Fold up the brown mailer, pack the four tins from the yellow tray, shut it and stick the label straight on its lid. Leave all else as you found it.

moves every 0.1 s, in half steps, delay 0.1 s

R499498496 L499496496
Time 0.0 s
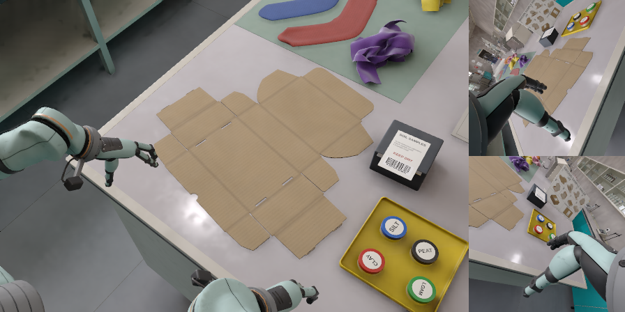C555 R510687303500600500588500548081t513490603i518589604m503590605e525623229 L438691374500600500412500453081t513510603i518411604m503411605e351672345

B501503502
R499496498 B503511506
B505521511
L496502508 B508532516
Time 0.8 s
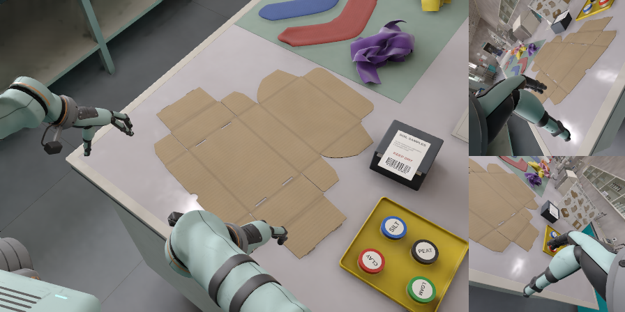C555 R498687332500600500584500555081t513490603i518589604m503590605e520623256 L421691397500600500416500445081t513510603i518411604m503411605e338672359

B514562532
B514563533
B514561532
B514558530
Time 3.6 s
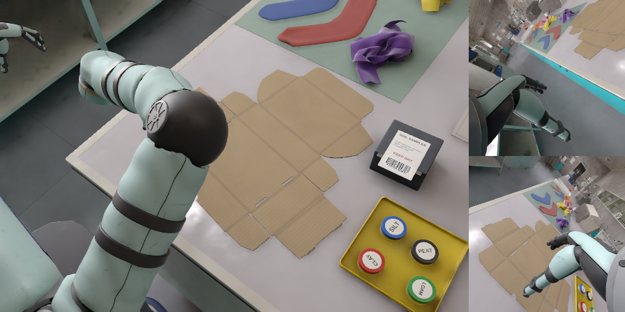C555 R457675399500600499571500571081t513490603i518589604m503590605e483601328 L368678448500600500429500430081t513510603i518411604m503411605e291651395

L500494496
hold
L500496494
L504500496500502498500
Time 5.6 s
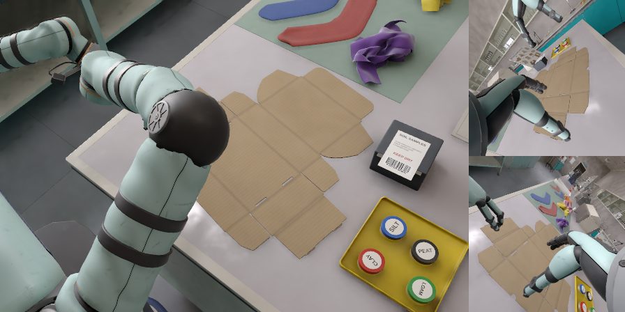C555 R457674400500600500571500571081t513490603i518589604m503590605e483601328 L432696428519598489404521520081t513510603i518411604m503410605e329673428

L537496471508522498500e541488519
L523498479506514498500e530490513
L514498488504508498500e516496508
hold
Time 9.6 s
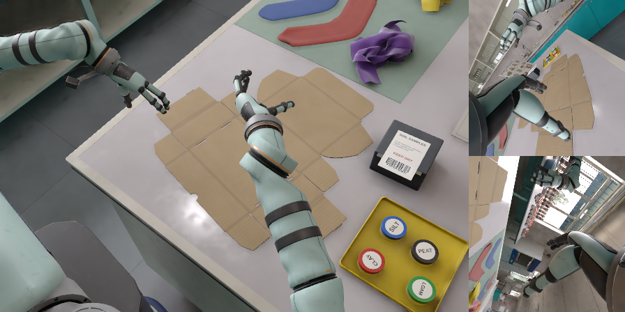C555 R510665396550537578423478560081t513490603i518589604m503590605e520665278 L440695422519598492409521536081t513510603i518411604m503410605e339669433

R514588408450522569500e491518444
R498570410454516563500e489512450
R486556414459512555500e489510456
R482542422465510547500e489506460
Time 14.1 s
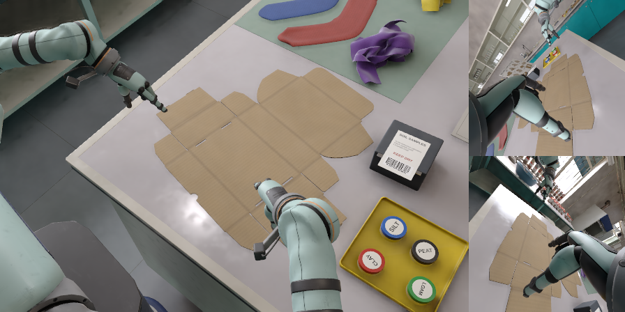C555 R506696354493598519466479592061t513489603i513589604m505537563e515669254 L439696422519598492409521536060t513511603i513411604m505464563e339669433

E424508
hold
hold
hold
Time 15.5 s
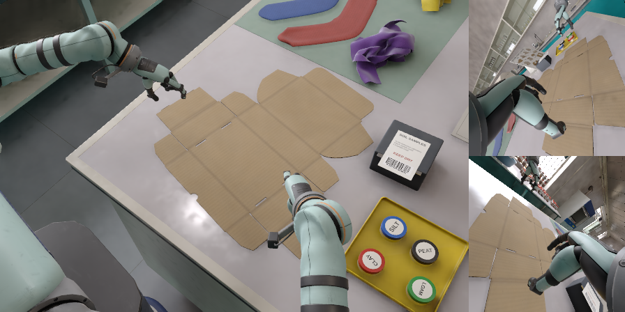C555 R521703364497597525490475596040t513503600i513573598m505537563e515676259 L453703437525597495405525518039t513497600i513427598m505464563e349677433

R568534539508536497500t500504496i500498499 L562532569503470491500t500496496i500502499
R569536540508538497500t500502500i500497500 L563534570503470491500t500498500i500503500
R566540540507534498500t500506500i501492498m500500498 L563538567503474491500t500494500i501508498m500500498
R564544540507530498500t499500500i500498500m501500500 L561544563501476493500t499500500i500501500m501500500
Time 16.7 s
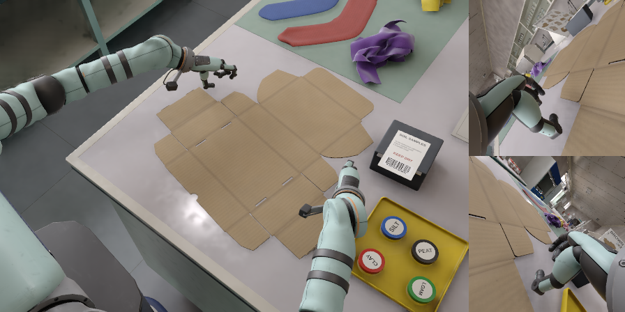C555 R551725382512594532532466588028t513511591i513567592m505537562e510690280 L481725467534594506407534484028t513489591i513432591m505464562e381688426

hold
R499496499
R499494499
L496494499
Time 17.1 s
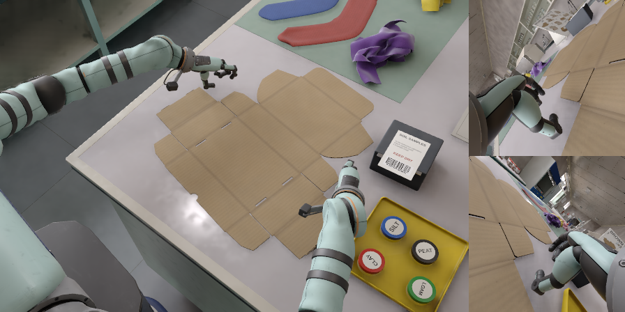C555 R552726383512594532532466588028t513511591i513567592m505537562e510691280 L481725467534594506407534484028t513489591i513432591m505464562e381688426

hold
hold
hold
R497508500 L496510499
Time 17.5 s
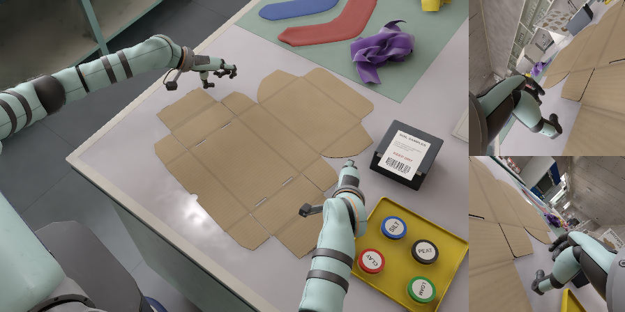C555 R552725383512594532532466588028t513511591i513567592m505537562e510690281 L481725467534594506407534484028t513489591i513432591m505464562e381688427

R496518502 L493520499500498500500
R494516500 L494516497
R496506499 L497506497
R497500497 L497502497
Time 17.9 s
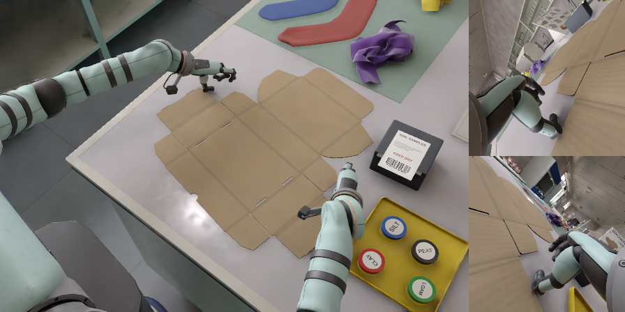C555 R551729383512594532532466588028t513512591i513567592m505537562e509692281 L480729467534594506408534483028t513489591i513432591m505464562e381689426

Rt500499500
Lt500501500
hold
R497500497500498500500t500498500 L496500496
R487500491500492500500 L481498482500504500500
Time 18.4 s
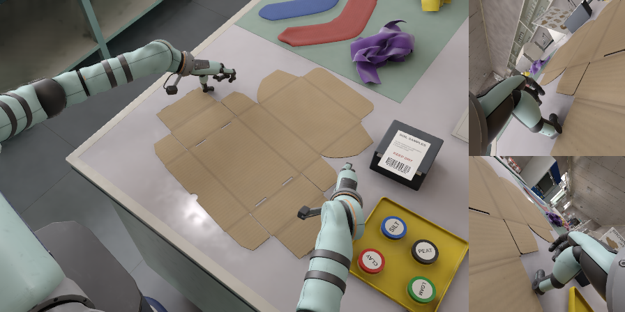C555 R551729383512594532532466588028t513512591i513567592m505537562e509692281 L480729467533594506407534484028t513488591i513432591m505464562e381689426

R475498482501484499500 L465498470500508500500t500502499
R468496481501482499500 L458498463499508499500
R467496480500482500500t501498500 L456498462499508499500
R468496481501480501500t501499500 L458498463500508500500
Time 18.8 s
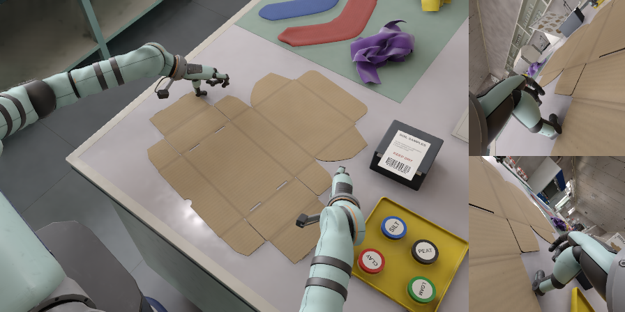C555 R547729380509594533523466591029t512511591i513567592m505537562e510691277 L474729462533594505407534487028t512489590i513432591m505464562e372691426

R471496481501480501500 L458498463500510500500t501502500
R471498481500482500500 L458500463499510499500
R474496484500484500500 L462498467499508499500
R489490495499490501500t500500499 L481492485
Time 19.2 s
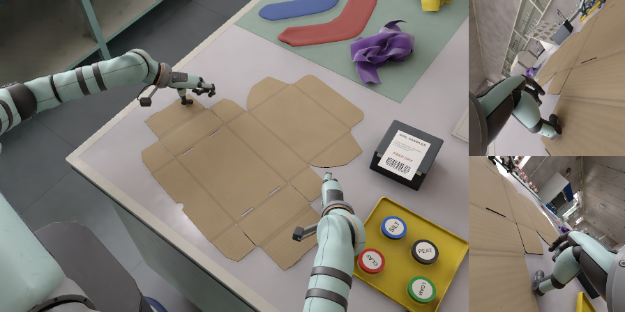C555 R540729376504594534510466593029t513510591i513567592m505537562e510690272 L465729454534594503406534494028t512489590i513432591m505464562e361693426

R505486510499494501500 L504488501499506501500
R501486523494482500500t500501500 L521486501499518507500t501500500
R491486530487470499500 L529486489500530514500t500499500
R487490529484464499500 L528490485503536514500
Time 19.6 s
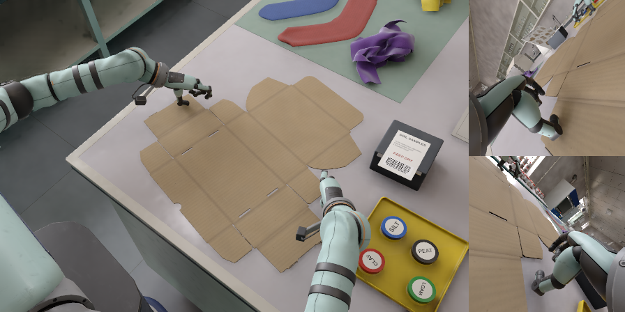C555 R539727378500595532500468595029t513511590i513567592m505537562e511689275 L465727453532595500405532501030t513490591i513432591m505464562e362691427

R484494523487460499500 L524492484503540511500
R481498518490460499500 L518500481502540510500
R481502515493464499500 L515504481502536507500
R489502509496478499500 L507500487500524503500
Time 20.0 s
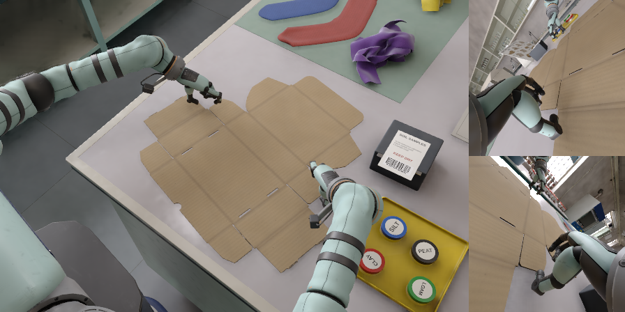C555 R536727383493597522472477593029t513511591i513567592m505537563e512685289 L471727449522597494407522529029t513489591i513432591m505464562e375687428

R496498502499492499500 L500498494
hold
hold
R501498496500510500500 L515496514501484501500
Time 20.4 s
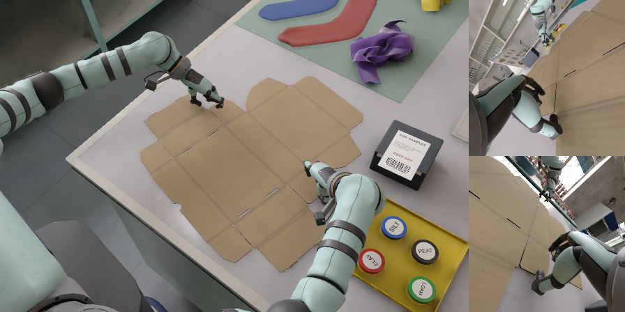C555 R534727385492598519462479590029t513511591i513567592m505537563e512685294 L472728448520598492411521539029t513489591i513432591m505464562e380686428

R504500493500518500500 L531496529500468503500
R504500493500516500500 L535498533501462501500
R501500496500510500500 L535500530503464500500
R497504497 L522504518501478499500
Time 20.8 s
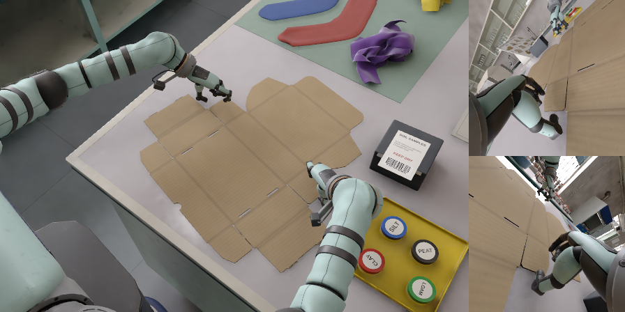C555 R535728384494598520471479593029t513511591i513567592m505537563e512685290 L477728453519598495404520521029t513489591i513432591m505464562e383685427

R496508499 L507510504
R497510500 L499512499
R499510499 L497508497
L497502497
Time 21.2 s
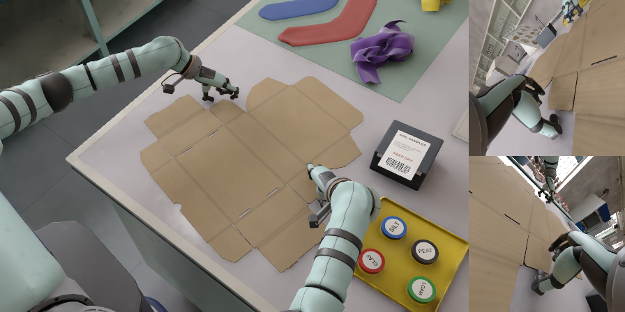C555 R535730384494598520472479594029t513511591i513567592m505537563e512686290 L480730456520598497403520512029t513489591i513432591m505464562e386685426

L499502499
Rt500499500
hold
R497502500t500498500
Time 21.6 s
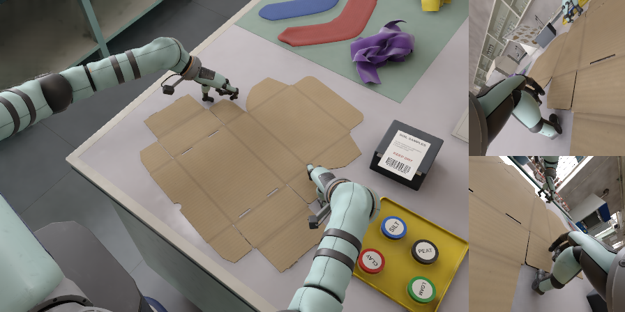C555 R535730384494598520472479594028t513512590i513567592m505537563e511686291 L480731455520598498403520512028t513489591i513432591m505464562e386685426

R493500504 L503500491
R492498509t501498500 L507498487
R489498512 L508496486
R488498510 L507496484
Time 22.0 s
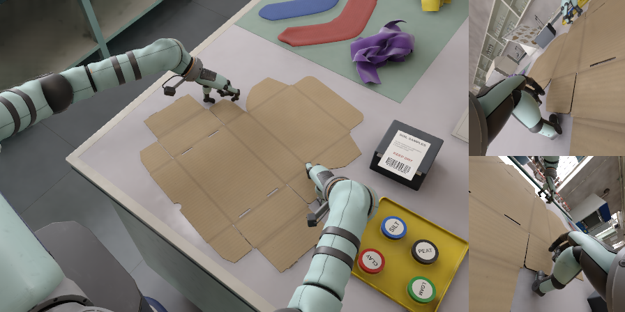C555 R535730385494598519472480594029t512510591i513567592m505537563e511686291 L481730454520598498403520512028t512489591i513432591m505464562e386685426

R489498509501496499500 L497496483500508500500
R490498507503492500500 L488498481500516500500t504499499
R492500506501492501500t503502500 L487498479499520499500
R492500506501492501500t503503500 L485498478499520499500t506498499
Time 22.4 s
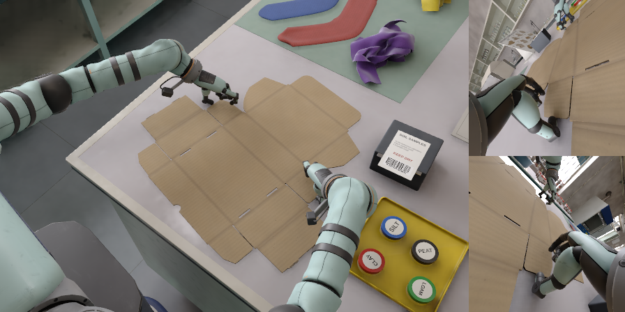C555 R534730386494598519468480593032t512508591i513567592m505537563e511686293 L480730451519598497404519520030t510490591i513432591m505464562e386686426

R492500506501492501500t503504499 L485496478499520499500t506498499
R492500506501492501500 L485496478497520500500t506498499
R492500506501492501500t503505499 L487498479497520500500
R492500506500492500500t502505499 L487498479499518499500t506497498
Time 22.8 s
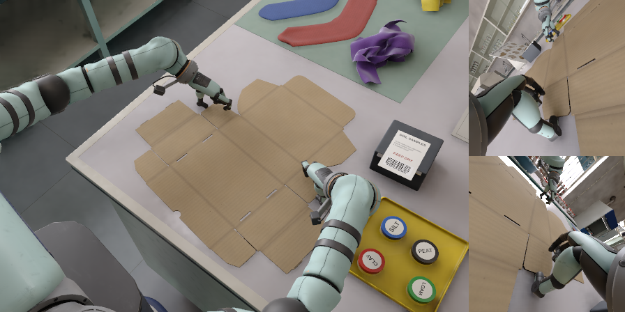C555 R533730386492598519463480590031t513508591i513567592m505537563e511686295 L476730448518598493408520535030t512491591i513432591m505464562e384687426

Rt502506499 L492498485500512500500t505496498
R492500506501498501500t502506498 Lt505496498
hold
L505496491
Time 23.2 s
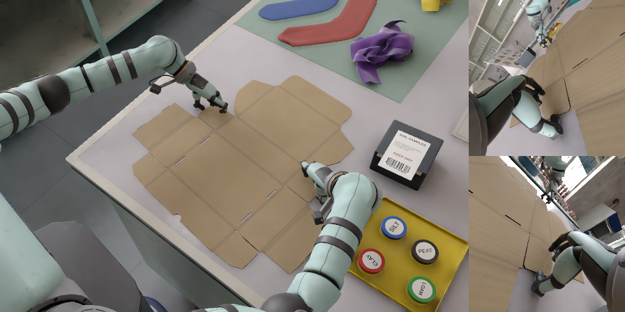C555 R533730386492598518460480589030t513510591i513567592m505537563e511685297 L474730446518598492411519542029t514490591i513432591m505464562e384687426

R490498505 Lt503496498
Rt502506498
R489494506 L504492490499498499500
R489488506t503506497 L502486489t502495497
R489482506 L502480489t502495497
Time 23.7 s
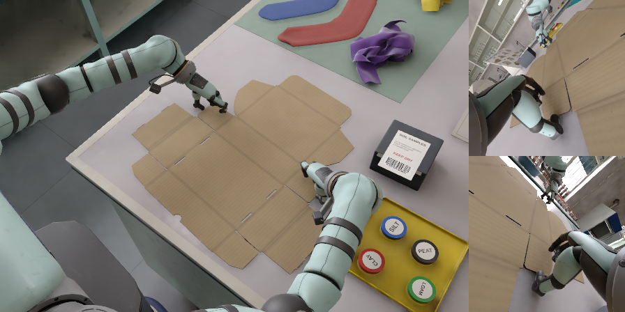C555 R533730386492598518459480589030t512510592i513567592m505537563e511685297 L474730446517598492411519542030t514490591i513432591m505464562e383687426

R488474507 L505476489
R485468510 L508468486t502495497
R482466513t503505496 L514464483
R478464521 L518464478
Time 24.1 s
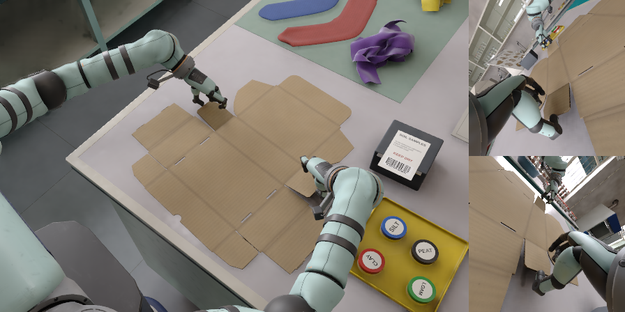C555 R533724386492598518459480589028t512511591i513567592m505537563e512684296 L474724445518598492411519542029t513489591i513432591m505464562e382685427

R474464525t504504497 L523464475
R468468531 L530468471
R466474536t504501499 L534474466
R462482541t503498500 L538480462t502500499
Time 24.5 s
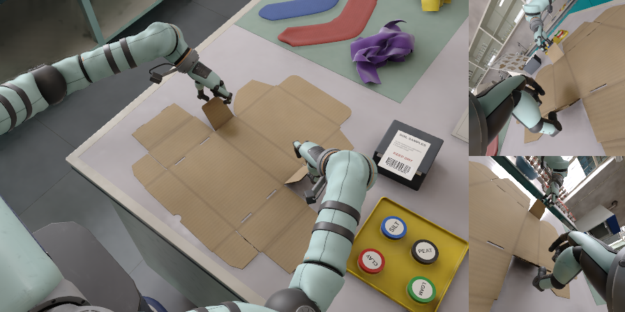C555 R528715391492598518459480589023t514517588i513567592m505537563e513680297 L479715441518598492411519542024t514485589i513432591m505464562e384681429

R459488541t502496501 L542486458499498499500t501502500
R458496542501506499500t501495501 L542496458499494499500t501504500
R459504541501512499500t501494501 L541504459500488500500t500505500
R462512541501518501500t500495501 L540510461501482499500t499505500
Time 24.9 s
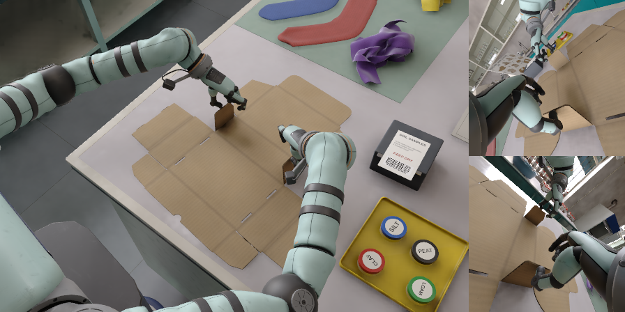C555 R519713400493598518462480590025t516514589i513567592m505537563e512679303 L488714432517598492410519538025t515485589i513432591m505464562e390680427

R467516535503522500500t499496500 L533516465500478497500
R475528526503524500500t498497500 L525528477500476497500t498504500e508512488
R485538519504524501500 L519538485500476494500
R488538516506514500500t498498499 L515538490500484494500
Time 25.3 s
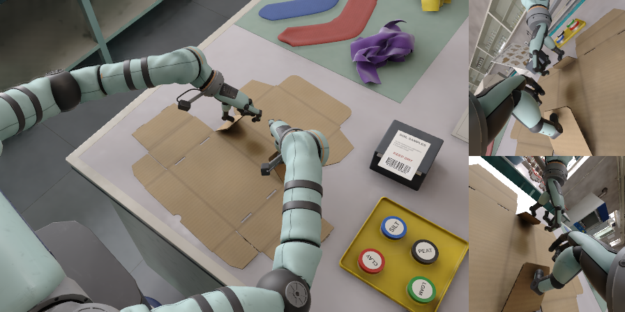C555 R514719408495598520478479595029t514510591i513567592m505537563e509682305 L495719426520598495405520523029t514489591i513432591m505464562e393683425

R488534513506504500500 L511534488500496494500
R490522507t499499499 L507524490
R493514502 L503514494
R496508499t500500499 L500508494t499500499
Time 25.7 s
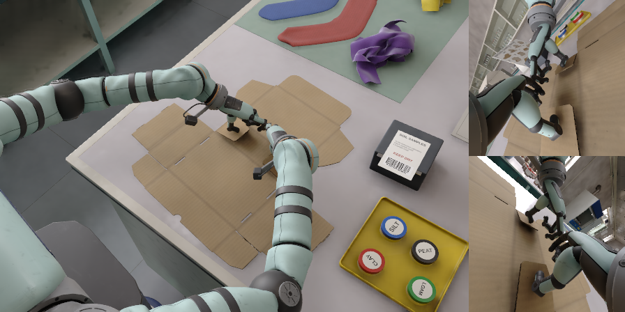C555 R512726411496597523482476595030t513510591i513567592m505537563e506686307 L498726425523597495405523519030t513490591i513432591m505464562e394687422

R494502500
hold
Rt500500499 L500498497t500500499
Ri500501499
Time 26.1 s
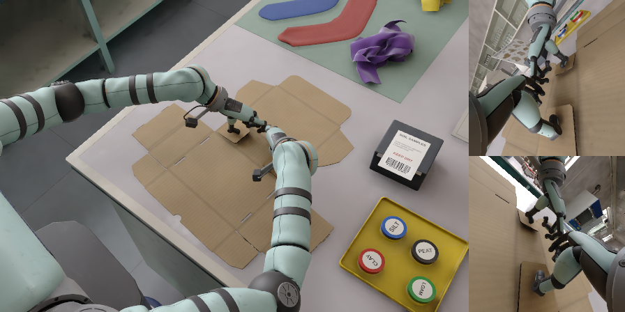C555 R512727411495597524483476595029t513510591i513567592m505537563e506687307 L498727424523597495405524518029t512490591i513433591m505464562e394688421

hold
R499492499 L499492499
R504466493i500502500 L492466503i500499501
R508438483499496499500t501499499i500502500 L482438508501504501500t501500499
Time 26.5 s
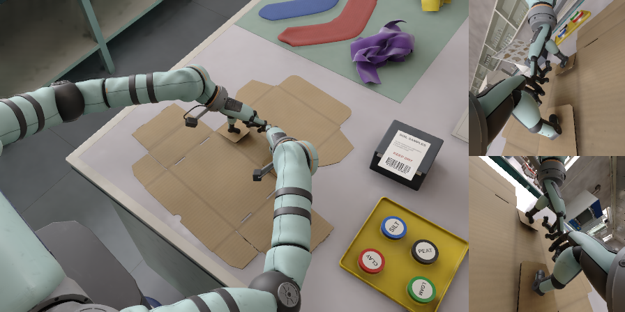C555 R512726410495597524482476595029t513511590i513567591m505537563e506687307 L498726425523597495405524519028t512489590i513433591m505464562e394688421

R500426462500492500500i500501500 L462428503501508501500
R491428442500488500500t501500500i500500501e532468451 L445428492499512501500t501500500
R485444426499488499500 L426442485499512501500i500500499
R480462413497488500500i500499500 L412462483499510501500
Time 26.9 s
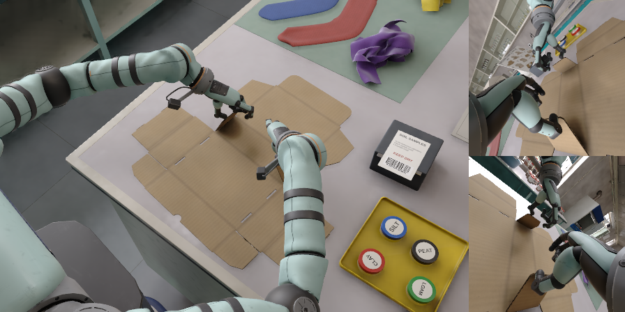C555 R512711401495597524476476594029t513511590i513568591m505537563e512681299 L489711424523597494406523525028t513489590i513432592m505464562e387682427

R479480406499490501500 L405480482499510501500
R478492403499490501500t499500500 L400490481500510503500
R477504402496490502500 L400502478500510503500
R474514402496492502500 L403512475499508504500
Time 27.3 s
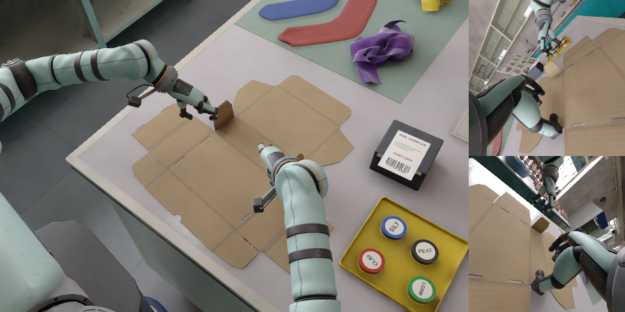C555 R507708380494597522469477592029t513511590i513568591m505537563e516678280 L468708420522597494408522531028t513489590i513432591m505464562e368680432

R470524406499494501500 L407524473499508504500
R469534410499494501500 L409534472497508503500
R469544413497494500500 L411544472499506501500
R469552419496494502500 L418550470500506503500
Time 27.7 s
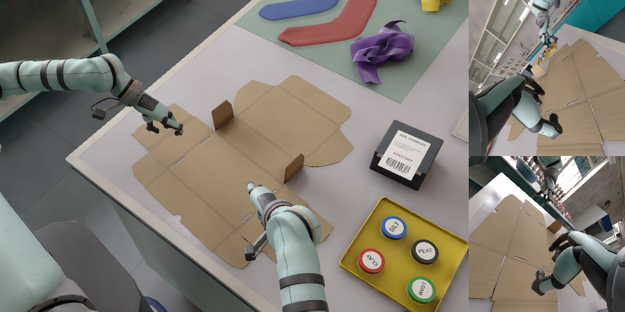C555 R501715360493598521466478591029t513511590i513568591m505537563e514678260 L447714414520598493409521536028t513489590i513432591m505464562e348680431

R469560430 L428560471
R473564444497496500500 L443564474
R483540468 L467540483499502501500
R494512489
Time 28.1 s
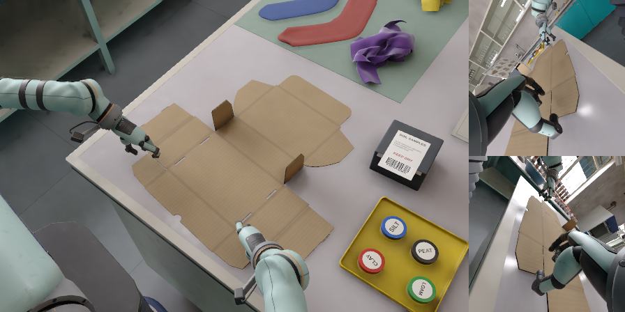C555 R495728346492598519463479590029t513511590i513568591m505537563e508680246 L433727408519598492410520538028t513489590i513432591m505464562e333683425

R499500499500500500500
L500498500
hold
hold
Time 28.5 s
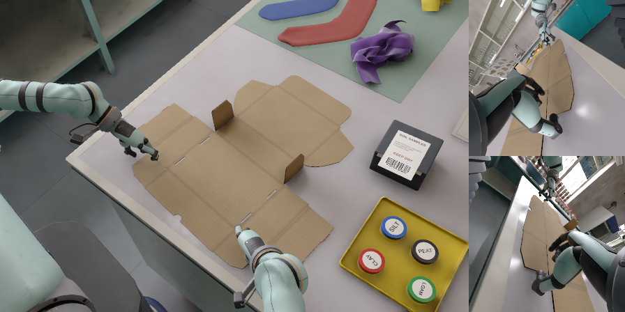C555 R495728346492598519463479590029t513511590i513568591m505537563e507680245 L433728408518598492410520538028t513489590i513432591m505464562e332684425

hold
R499498499
L499498499
R499498499
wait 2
R499506499 L497506497
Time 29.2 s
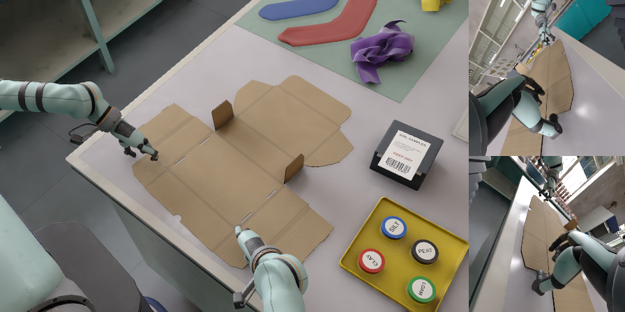C555 R495728346492598519463479590029t513511590i513568591m505537563e507680245 L433728408518598492410520538028t513489590i513432591m505464562e332684425

R499512499500498500500 L498514496500500497500
R494508503501494501500 L503510491500504497500
R490500507500492500500 L505502489500508500500
R488498507 L508498488
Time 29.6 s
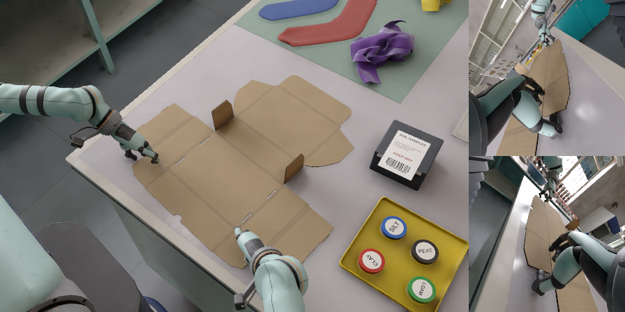C555 R495730346492598519461479590029t513511590i513568591m505537563e507682246 L433730407519598492410521539028t513489590i513432591m505464562e332685424

R489498509t501500500 L510496490
R490494507 L507492493t500499500
R492490506 L505490494
R493484504501500501500t502503499 L504482493t501496499
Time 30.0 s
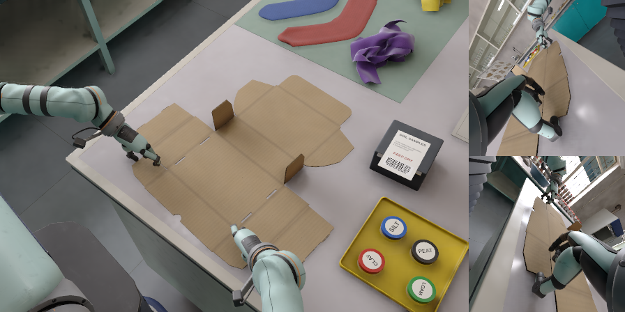C555 R493730347492598518459480589032t511508591i513568591m505537563e508682247 L434730406518598492411520541031t512492592i513432591m505464562e334686425

R493476504t503505498 L503476491t502495498
R490468507 L505470489
R488464510t503506498 L509464487t503494497
R482462513t504507497 L514462483t504493497
